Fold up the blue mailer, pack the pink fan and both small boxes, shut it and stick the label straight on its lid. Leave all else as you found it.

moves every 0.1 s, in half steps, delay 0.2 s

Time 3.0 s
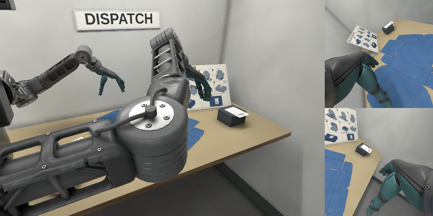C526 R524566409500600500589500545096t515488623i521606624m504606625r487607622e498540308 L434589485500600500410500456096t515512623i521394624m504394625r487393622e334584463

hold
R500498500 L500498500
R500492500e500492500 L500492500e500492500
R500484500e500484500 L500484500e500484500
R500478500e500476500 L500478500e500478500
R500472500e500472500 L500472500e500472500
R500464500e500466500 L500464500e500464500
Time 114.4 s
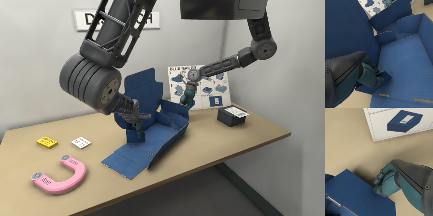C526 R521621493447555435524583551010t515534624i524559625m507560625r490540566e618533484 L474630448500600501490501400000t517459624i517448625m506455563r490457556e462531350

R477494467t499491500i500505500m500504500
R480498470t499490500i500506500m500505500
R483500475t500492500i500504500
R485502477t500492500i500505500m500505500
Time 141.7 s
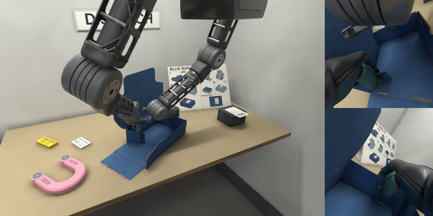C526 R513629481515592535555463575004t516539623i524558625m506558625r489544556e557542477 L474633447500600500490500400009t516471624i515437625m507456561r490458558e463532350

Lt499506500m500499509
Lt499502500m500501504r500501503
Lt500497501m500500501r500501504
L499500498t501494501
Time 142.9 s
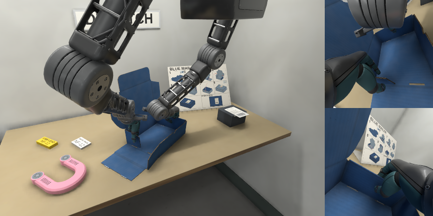C526 R512629480515592535555463575004t516539623i524558625m506558625r489544556e557542477 L470624436500600500491500400017t515475624i515431626m507457574r490460566e459524339

L540472434499472498500t500496500i500506499
L550484434500468500500t500496500i500507500
L553490432501466502500t499496500
L556492435501466502500t500496500i501505500
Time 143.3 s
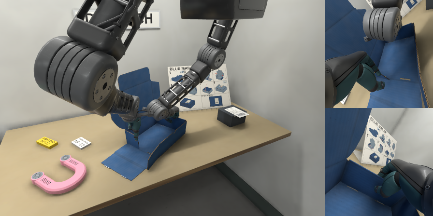C526 R512629480515593535555463575004t516539623i524558625m506558625r489544556e557542477 L478616421500600500513500401007t515469624i515439626m507457574r490460566e472520322

L564496446500468500500t500496500i501507500
L575502463499468498500t500495500i501506500
L582506483497472500500t500495500i501506499
L587512502497476500500t500495500
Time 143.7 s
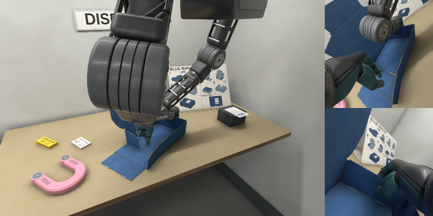C526 R512629480515593535555463575004t516539623i524558625m506558625r489544556e557542477 L492615411501600500537500407000t515464624i517446626m507457574r490460566e498518312

L587514515497478500500t500495500
L587514519497480500500t500495500
L582516525497482500500t500496499i500503499e609496548
L578518536500486500500t501490496i502511496m500500498r500500498e591500554
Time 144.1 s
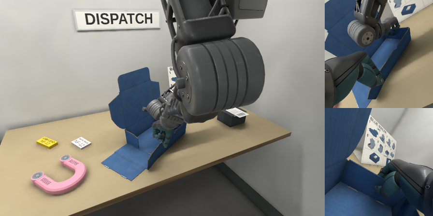C526 R512629480515592535555463575004t516539623i524558625m506558625r489544556e557542477 L508617413502600498550498414000t515460625i517448626m507457574r490460566e526518318

L568518549501490502500t501496498i501506498m500500497r500500497e558512554
L556520560m500500497r500500497e519530551
L542522568504498502500m500500497r500500497e492542549
L540522573504500502500m500500497r500499498e480546550
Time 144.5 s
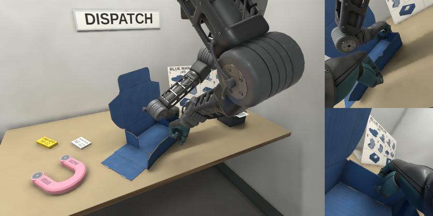C526 R512629480515592535555463575004t516539623i524558625m506558625r489544556e557542477 L522621423501600498557498418000t515460624i517449625m507456571r490460563e539521329

L540522573504500502500r500499498e474546555
L539522571504500502500t500496499i500504499e472544559
L536522571504500502500e480538563
L531520574504500502500e496530571
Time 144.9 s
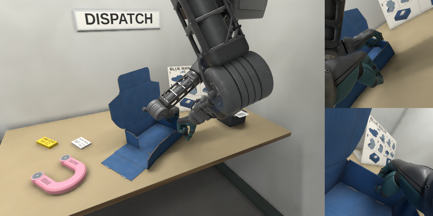C526 R512629480515592535555463575004t516539623i524558625m506558625r489544556e557542477 L531626439499600501558502418000t515460624i517449625m507456568r490459561e535531341

L521516567504500502500
L507508552504502502500
L497504530
L497502512i501503499
